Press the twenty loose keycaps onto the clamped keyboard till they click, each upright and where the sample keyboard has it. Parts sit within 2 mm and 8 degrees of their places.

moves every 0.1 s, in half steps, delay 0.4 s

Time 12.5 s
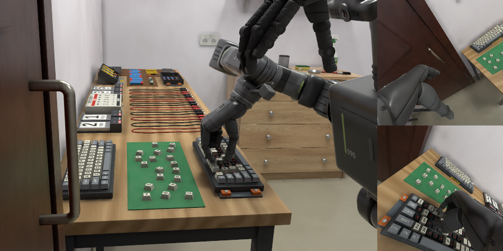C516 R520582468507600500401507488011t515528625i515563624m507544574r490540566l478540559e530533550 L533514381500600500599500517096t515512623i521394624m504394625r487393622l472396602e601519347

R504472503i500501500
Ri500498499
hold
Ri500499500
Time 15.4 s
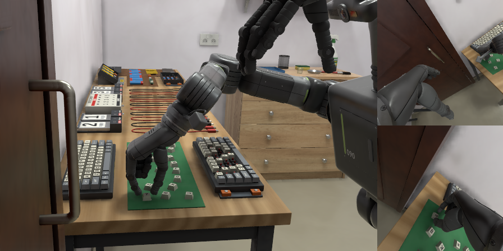C516 R481590435500600500401500483006t515532625i516561626m506544574r490540566l479539559e524541518 L533514381500600500599500517096t515512623i521394624m504394625r487393622l472396602e601519347

R503478505t501509498i501493498m500500497r500500497l500500497
R511476517498498501500m500500497r500500497
R524482532500490500500
R542490557500470500500m500500497r500501498l500501498e501494581
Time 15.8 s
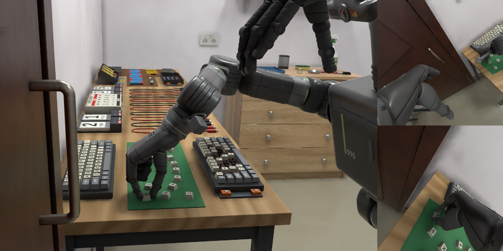C516 R481590435500600500401500484003t515533625i516559626m506544574r490540565l479539559e524541517 L533515381500600500599500517096t515512623i521394624m504394625r487393622l472396602e601519347

R555494573500446500500e506502617
R560496579500424500500e513516634
R560498579499410498500e522530634
R556490574499402498500e528534619
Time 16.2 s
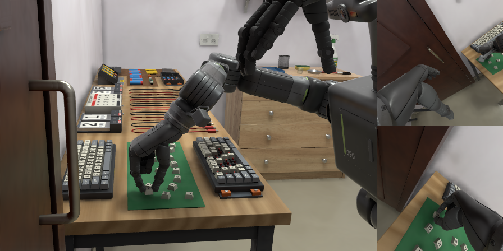C516 R483587438500600500402500481002t515534625i516559626m507544570r490540562l479539556e524540522 L533515380500600500599500517096t515512623i521394624m504394625r487393622l472396602e601519347

R554478571500398500500e531532599
R557468572500398500500e529530580
R559464575500402500500e527528563
R560474579499412498500e526532557
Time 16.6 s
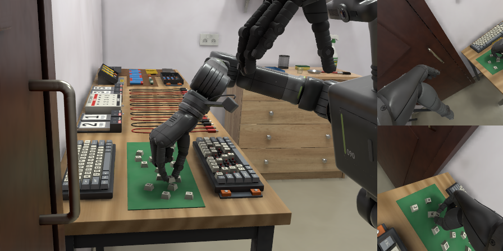C516 R494587453500600500420500439002t515535625i516559626m507544568r490541560l478540555e526542546 L533515381500600500599500517096t515512623i521394624m504394625r487393622l472396602e601519347

R560486579499428498500e527526551
R550498564499454498500e525520543
R535502545499476498500
R519504522
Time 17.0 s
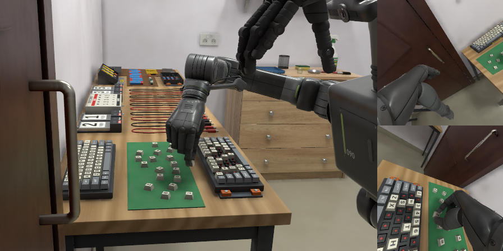C516 R504582467499600501476500403002t515535625i516559626m507544568r490541560l478540555e532547564 L533515381500600500599500517096t515512623i521394624m504394625r487393622l472396602e601519347

hold
hold
hold
hold
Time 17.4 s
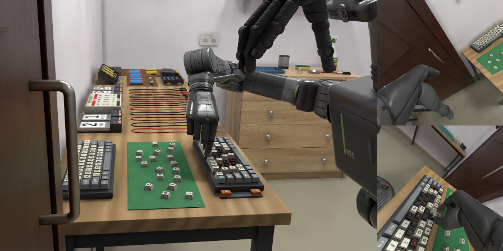C516 R514581480499600499511499401002t515535625i516559626m507544568r490541560l478540555e538551573 L533514381500600500599500517096t515512623i521394624m504394625r487393622l472396602e601519347

R502500499t500504499i501496499
R501504497t499500500i500499500
R501504497t500499500i500501500
Rt500498500i499502500
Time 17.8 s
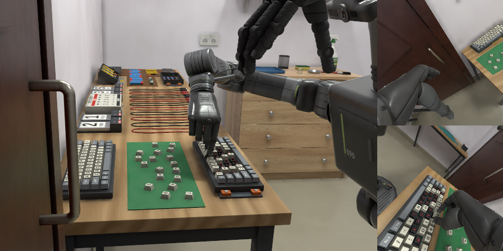C516 R515581481500600500512500401002t515535625i516559626m507544568r490541560l478540555e538552573 L533515381500600500599500517096t515512623i521394624m504394625r487393622l472396602e601519347

Rt501498500i500502500
R501498502t501497500i500503500
R500490509505500502500t500493499i499506499m500500502r500500502l500500502
R498484517513500502500i499505499l500499503
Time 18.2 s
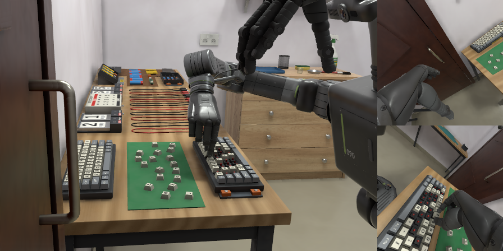C516 R515582480500600500512500401004t514533625i516560626m507544568r490541560l478540555e538552573 L533514381500600500599500517096t515512623i521394624m504394625r487393622l472396602e601519347

R495486521514500501500t500497500i500502500m500501503r500500503l501499503
R495496521514500501500t500501500m500500502l501499502
R499506514m500500502r500500502l500500502
R501514506m499500502r500500502
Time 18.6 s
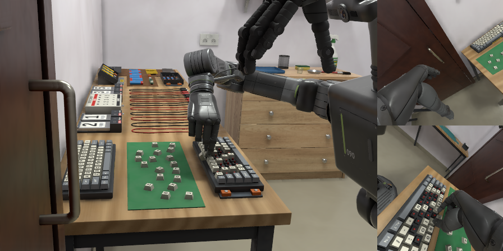C516 R514581481500600502512502401011t515528625i515565625m507544569r490541562l478540556e538552573 L533515381500600500599500517096t515512623i521394624m504394625r487393622l472396602e601519347

R501524502
R503528501m500500502
R503522501
R502520504502500499500
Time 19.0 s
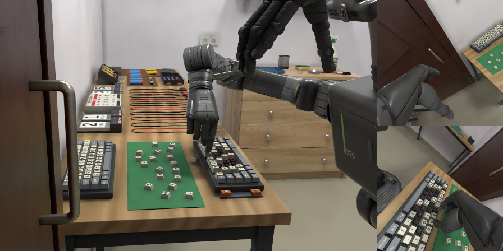C516 R513581484499600510512510401012t515528624i515566626m507544571r490541564l479539559e537549572 L533514381500600500599500517096t515512623i521394624m504394625r487393622l472396602e601519347

R501506502
R502488504
R502472504e503484501
R504460503m500499501
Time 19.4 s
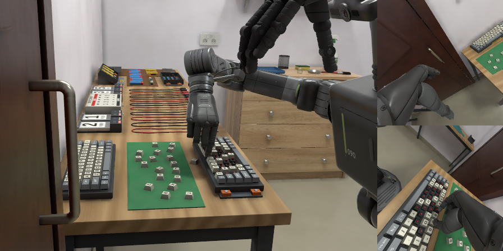C516 R513583484498599510512510401013t514527624i515565626m506544574r490541565l478539559e537550572 L533514381500600500599500517096t515512623i521394624m504394625r487393622l472396602e601519347

R505470502
hold
R500496500
hold
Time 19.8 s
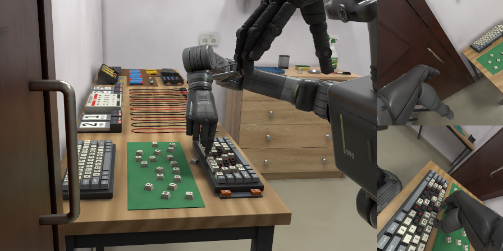C516 R513580485499599511512511401012t515528624i515566626m506544574r490541565l478539559e537549572 L532515381500600500599500517096t515512623i521394624m504394625r487393622l472396602e601519347

hold
R484498509493516483500
R465498514488532465500
R452500521486542453500
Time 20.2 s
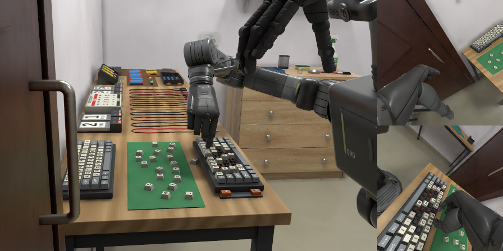C516 R513578484499599510512510401011t515528624i515566626m507543575r490541565l478539559e537547572 L533514381500600500599500517096t515512623i521394624m504394625r487393622l472396602e601519347

R452502521486542453500
R454502520486542453500
R459504520486538457500
R475514513490524473500
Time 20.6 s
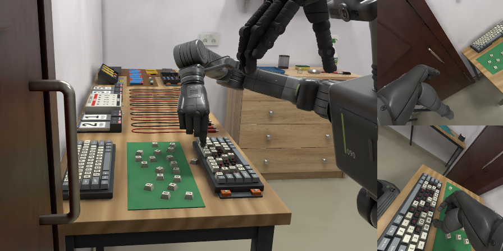C516 R509577486515599504499505400011t515528624i515566626m507543575r490541565l478539559e537549572 L533514381500600500599500517096t515512623i521394624m504394625r487393622l472396602e601519347

R489528506496510488500e502512504
R500538500
R502536499
R503524501
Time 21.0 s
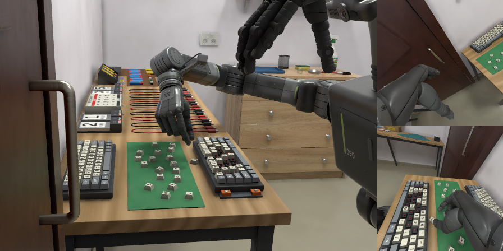C516 R501578489543589488473500404011t515528624i515566626m507543575r490541565l478539559e537554572 L533514381500600500599500517096t515512623i521394624m504394625r487393622l472396602e601519347

hold
hold
hold
hold
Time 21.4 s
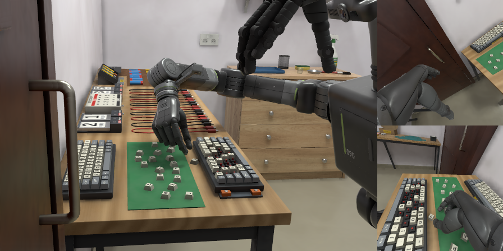C516 R501585489546588486471500404011t515528624i515566626m507543575r490541565l478539559e538556573 L533514381500600500599500517096t515512623i521394624m504394625r487393622l472396602e601519347

R510510497t500503500i500496500
R518522495501496502500t500505500i500494500
R520528494i500494500
R514522497t500504500i500493500
R509514500t500504500i501493500
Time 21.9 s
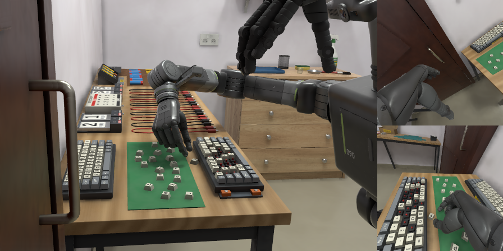C516 R501586489545588486471500404011t515528624i515565626m507543575r490541565l478539559e538557573 L533514381500600500599500517096t515512623i521394624m504394625r487393622l472396602e601519347

R504504500t500504500i501493499
Rt500502499i501495498
Rt500506498i501492497m500500498r500500499l501500499
Ri501492497m500500497r500500497l501500497
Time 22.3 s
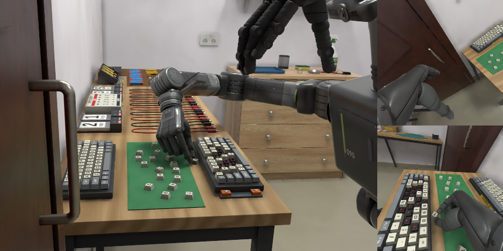C516 R504591488545588487473500404002t515534624i516558626m507543575r490541565l478539559e538559574 L533514381500600500599500517096t515512623i521394624m504394625r487393622l472396602e601519347

R504498500t500507498m500500497
R504488500m500500497r500500497l500500497
R504476500i501494498m500500497r499500497
R504462500m500500497l500501498
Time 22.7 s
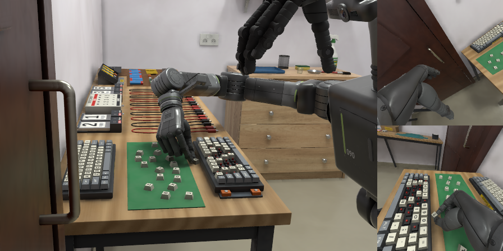C516 R504591488545589487473500404000t515535624i516554625m507543573r490541565l479539559e539559574 L533515381500600500599500517096t515512623i521394624m504394625r487393622l472396602e601519347

R504454500m500500497r500501498l500501498
R503450501t501501500m500500497r500501498e497476495
R497452499t501503499i500497499r500501498l500501498e496476493
R486468496t501501501i500501501m500500507r500499507l500499506
